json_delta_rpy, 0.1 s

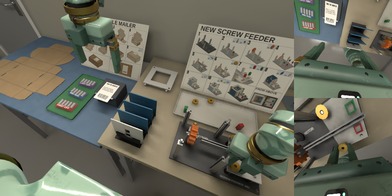R 349 -167 926, 0 0 -100, -25 -97 0, 27. L 394 293 1134, 0 0 -100, 0 -100 0, 110. Base. Camera 133 31 1383, 59 26 -76, 39 -92 0

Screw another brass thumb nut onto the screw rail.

{"right": {"position": {"x": 0.1, "y": 0.1, "z": -3.0}, "rotation": {"roll": 0.0, "pitch": 0.0, "yaw": -1.5}, "grip": 0.01}}
